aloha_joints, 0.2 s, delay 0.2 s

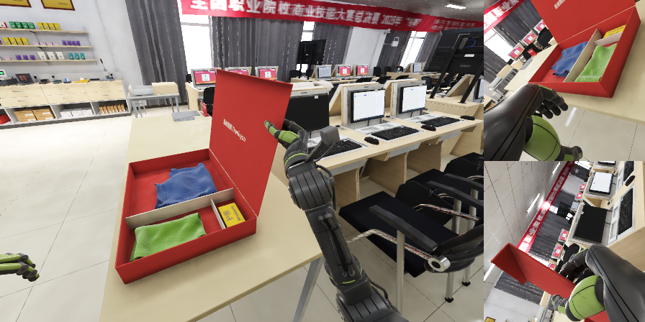R joints 39 15 -18 123 -15 -65 131, 579 -171 386, 82 51 27, 55 -83 -8, 24, tips 15 28 124, 21 66 125, 4 67 125, -13 67 121, -27 69 109. L joints 83 114 -85 128 105 -37 -19, 350 394 153, 24 -9 -97, -88 41 -26, 59, tips 15 -10 125, 21 -84 126, 4 -84 125, -12 -85 121, -27 -87 109. Torso joints 335. Base. Head -9 30. Camera 110 -12 549, 86 -13 -50, -15 -99 0
[1.451, 1.997, -1.482, 2.231, 1.839, -0.641, -0.331, 0.62, 0.015, -0.010, 0.125, 0.021, -0.084, 0.126, 0.004, -0.084, 0.125, -0.012, -0.085, 0.121, -0.027, -0.087, 0.109, 0.677, 0.253, -0.311, 2.146, -0.265, -1.128, 2.282, 0.25, 0.015, 0.028, 0.124, 0.021, 0.066, 0.125, 0.004, 0.067, 0.125, -0.013, 0.067, 0.121, -0.027, 0.069, 0.109, 0.335, 0.000, 0.000, 0.000, -0.151, 0.521]

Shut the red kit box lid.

[1.451, 1.997, -1.482, 2.231, 1.839, -0.641, -0.331, 0.63, 0.015, -0.009, 0.125, 0.021, -0.083, 0.126, 0.004, -0.084, 0.125, -0.012, -0.086, 0.121, -0.027, -0.088, 0.109, 0.682, 0.240, -0.336, 2.151, -0.295, -1.131, 2.268, 0.25, 0.015, 0.028, 0.124, 0.021, 0.067, 0.125, 0.004, 0.067, 0.125, -0.013, 0.067, 0.121, -0.027, 0.069, 0.109, 0.335, 0.000, 0.000, 0.000, -0.152, 0.524]
